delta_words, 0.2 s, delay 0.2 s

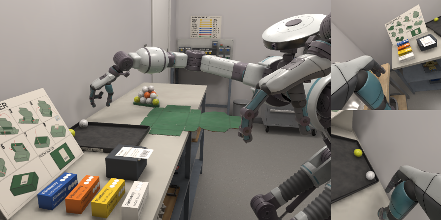R -334 389 1470, -8 98 16, -94 -3 -34, 31, tips 21 23 154, 21 93 155, 9 54 92. L 243 216 601, 0 100 0, 98 0 18, 119, tips 21 14 152, 30 -130 154, 6 -130 154. Base. Camera 494, 0 28 96, 100 -1 0

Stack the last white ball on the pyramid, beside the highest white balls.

R left 47 down 17 near 88 tipaway 3 ccw 11 tipleft 1 open 1t500500500i500500500m500500499 L right 0 tipaway 0 B500500500
